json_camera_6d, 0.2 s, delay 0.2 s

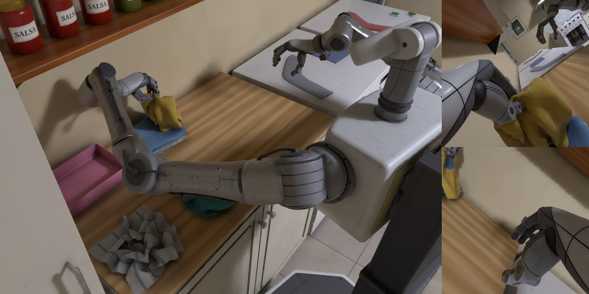R 242 -301 1420, -30 59 75, -82 -56 11, 59, tips 12 13 134, 25 88 135, 6 89 136, -12 89 131. L -234 -170 1294, 35 37 86, -56 82 -12, 0, tips 18 -48 131, 20 -65 136, 6 -62 136, -11 -56 132. Base. Camera 915, 0 -75 -67
{"right": {"position": [0.242, -0.301, 1.420], "rotation": [-0.485, 0.583, -0.652, -0.822, -0.558, 0.113], "gripper": 0.059, "thumb": [0.012, 0.013, 0.134], "index": [0.025, 0.088, 0.135], "middle": [0.006, 0.089, 0.136], "ring": [-0.012, 0.089, 0.131]}, "left": {"position": [-0.234, -0.170, 1.294], "rotation": [0.750, 0.444, -0.491, -0.564, 0.817, -0.122], "gripper": 0.000, "thumb": [0.018, -0.048, 0.131], "index": [0.020, -0.065, 0.136], "middle": [0.006, -0.062, 0.136], "ring": [-0.011, -0.056, 0.132]}, "base": [0.000, 0.000, 0.000]}

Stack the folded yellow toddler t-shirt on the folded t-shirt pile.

{"right": {"position": [0.242, -0.301, 1.420], "rotation": [-0.485, 0.583, -0.652, -0.822, -0.558, 0.113], "gripper": 0.059, "thumb": [0.013, 0.013, 0.134], "index": [0.025, 0.089, 0.136], "middle": [0.006, 0.090, 0.135], "ring": [-0.012, 0.089, 0.131]}, "left": {"position": [-0.255, -0.138, 1.291], "rotation": [0.764, 0.445, -0.467, -0.549, 0.829, -0.110], "gripper": 0.000, "thumb": [0.021, -0.076, 0.115], "index": [0.021, -0.040, 0.125], "middle": [0.006, -0.050, 0.130], "ring": [-0.011, -0.056, 0.132]}, "base": [0.000, 0.000, 0.000]}
